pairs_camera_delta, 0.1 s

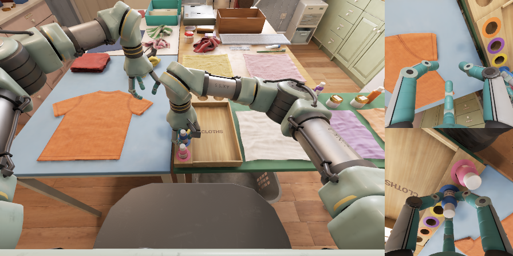R -32 30 595, 1 62 78, -100 1 1, 25, tips 0 -20 146, 19 11 146, -17 10 146. L -181 -142 636, 0 61 79, 100 -1 0, 46, tips 0 31 147, 27 -15 147, -27 -15 147. Base. Head 0 52. Camera 553, 0 -62 -79

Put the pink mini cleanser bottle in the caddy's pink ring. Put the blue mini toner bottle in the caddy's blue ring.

R: position x=-1 y=+0 z=+1 grip=-15 thumb thumb_x=+1 thumb_y=+8 thumb_z=-3 index index_x=-9 index_y=-6 index_z=-4 middle middle_x=+6 middle_y=-4 middle_z=-3 | L: grip=+1 thumb thumb_x=+0 thumb_y=+0 thumb_z=+0 index index_x=+0 index_y=+0 index_z=+0 middle middle_x=+0 middle_y=+0 middle_z=+0 | base forward=+0 left=+0 turn_left=+0.0
